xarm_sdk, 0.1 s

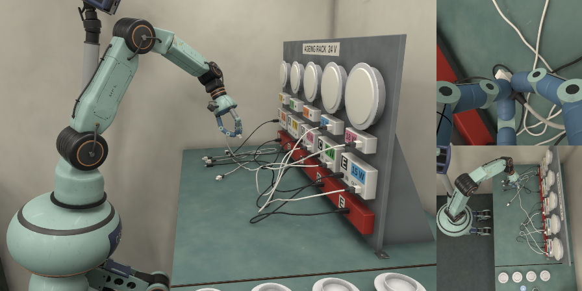R 465 217 934, 36 -35 -86, -33 82 -47, 5, tips 0 -7 141, 12 3 143, -12 3 143. Base. Camera 323 -1001 1252, 5 96 -29, 100 -7 -4
arm.set_servo_cartesian([464.9, 216.8, 934.2, -151.3, 10.1, -152.3])
arm.set_gripper_position(31)
arm.move_thumb(0.0, -6.6, 140.6)
arm.move_index(12.1, 3.4, 143.3)
arm.move_middle(-12.1, 3.4, 143.5)
base.move(0.0, 0.0, 0.0)

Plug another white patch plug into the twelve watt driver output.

arm.set_servo_cartesian([484.8, 233.0, 937.5, -148.4, 10.5, -137.7])
arm.set_gripper_position(0)
arm.move_thumb(0.0, -5.6, 139.5)
arm.move_index(-5.9, 0.8, 133.9)
arm.move_middle(6.7, 0.9, 133.4)
base.move(0.0, 0.1, 0.0)
